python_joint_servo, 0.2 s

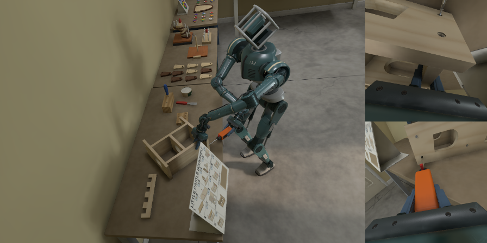R joints 60 -15 -115 80 -1 -85 -71, 422 180 34, 88 19 -44, 21 -98 0, 42. L joints 96 24 -124 62 83 -46 -120, 686 236 105, 49 10 -87, -21 98 0, 18. Torso joints 413. Base. Camera 1013 1298 1386, -19 -71 -68, -90 40 -17
right.servo_j([1.045, -0.256, -2.006, 1.404, -0.024, -1.490, -1.241])
right.gripper.move(0.042)
left.servo_j([1.668, 0.423, -2.166, 1.075, 1.446, -0.803, -2.100])
left.gripper.move(0.018)
torso.move(0.413)
base.move(0.000, 0.000, 0.000)

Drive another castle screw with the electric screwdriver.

right.servo_j([1.050, -0.256, -2.003, 1.385, -0.028, -1.473, -1.242])
right.gripper.move(0.032)
left.servo_j([1.673, 0.429, -2.173, 1.100, 1.431, -0.803, -2.070])
left.gripper.move(0.001)
